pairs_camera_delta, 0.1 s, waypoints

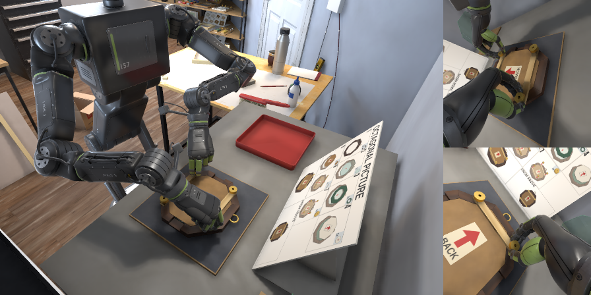R -44 195 672, -4 77 64, 99 13 -9, 16, tips 16 30 124, 24 60 126, 6 61 126, -10 41 57, -22 41 51. L -84 68 824, -4 77 64, -13 -64 76, 16, tips 14 -31 124, 24 -63 125, 6 -61 125, -10 -41 57, -22 -41 52. Base. Camera 632, 4 -77 -64

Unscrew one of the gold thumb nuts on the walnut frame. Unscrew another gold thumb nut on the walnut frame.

R: position x=+0 y=+1 z=+0 rotation rx=+1.0 ry=-19.2 rz=-15.9 grip=-14 thumb thumb_x=-1 thumb_y=+17 thumb_z=-5 index index_x=-2 index_y=-10 index_z=-3 middle middle_x=+0 middle_y=-9 middle_z=-3 ring ring_x=+0 ring_y=+0 ring_z=+0 little little_x=+0 little_y=+1 little_z=+0 | L: position x=+0 y=+1 z=+0 rotation rx=+1.1 ry=-20.8 rz=-17.9 grip=-15 thumb thumb_x=+3 thumb_y=-16 thumb_z=-5 index index_x=-1 index_y=+8 index_z=-2 middle middle_x=+0 middle_y=+9 middle_z=-4 ring ring_x=+0 ring_y=+0 ring_z=+0 little little_x=+0 little_y=+0 little_z=+1 | base forward=+0 left=+0 turn_left=+0.0
